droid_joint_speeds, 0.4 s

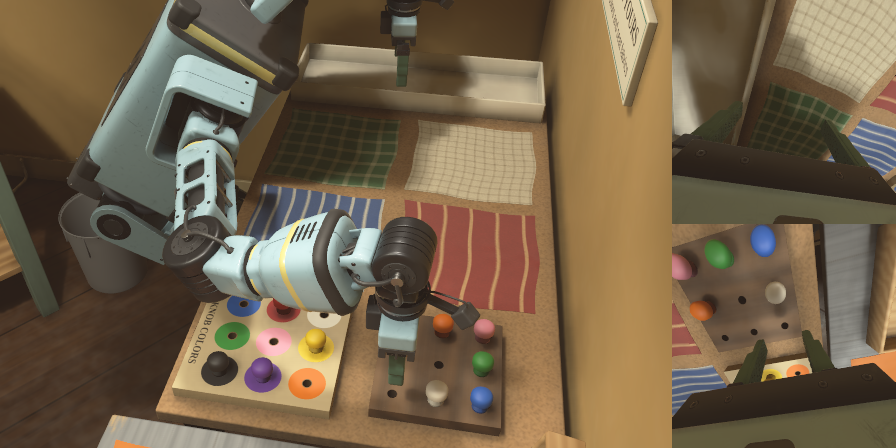R joints 101 86 -42 75 83 -112 -6, 407 -679 907, 1 1 -100, -14 -99 -1, 50. L joints 148 19 -85 104 113 -97 87, 431 29 962, 0 0 -100, 0 -100 0, 110. Torso joints 263. Base. Camera 346 -1299 1730, -3 74 -67, 100 3 -1

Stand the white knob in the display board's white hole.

[0.21, -0.45, -0.12, -0.52, -0.39, 0.07, -0.19, 0.55, 0.00, 0.00, 0.00, 0.00, 0.00, 0.00, 0.00, 0.00, 0.001, 0.000, 0.000, 0.000]
